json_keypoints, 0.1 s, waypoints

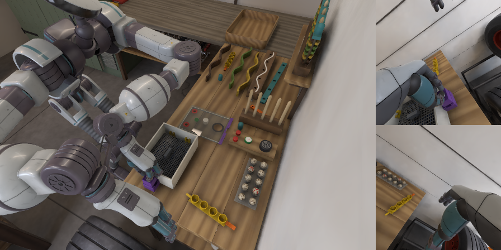R 750 -484 284, -1 0 -100, 100 0 -1, 119, tips 21 -14 152, 30 130 154, 6 130 155. L 607 -319 104, 5 0 -100, -100 -2 -5, 14, tips 22 -39 154, 33 -70 155, 9 -77 155. Base. Camera 930 -586 880, -29 56 -78, 90 44 -2
{"right": {"points": [751.4, -483.7, 403.6, 681.0, -484.4, 284.2, 820.0, -484.2, 283.1], "thumb": [21.3, -13.6, 151.9], "index": [29.9, 129.6, 153.6], "middle": [5.8, 130.3, 154.5]}, "left": {"points": [601.7, -318.9, 223.5, 590.3, -318.9, 102.8, 624.2, -318.3, 104.4], "thumb": [21.8, -39.3, 153.7], "index": [33.4, -70.3, 155.4], "middle": [8.6, -77.0, 154.8]}, "base": [0.0, 0.0, 0.000]}

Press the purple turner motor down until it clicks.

{"right": {"points": [750.5, -484.2, 404.1, 680.9, -484.2, 284.2, 819.9, -484.2, 284.1], "thumb": [21.2, -13.5, 151.9], "index": [30.0, 129.5, 153.6], "middle": [5.7, 130.2, 154.5]}, "left": {"points": [602.2, -319.7, 222.7, 597.7, -319.6, 102.4, 617.7, -319.3, 103.3], "thumb": [21.8, -46.5, 153.7], "index": [33.4, -64.4, 154.4], "middle": [8.6, -68.4, 154.5]}, "base": [-0.1, -0.5, -0.001]}
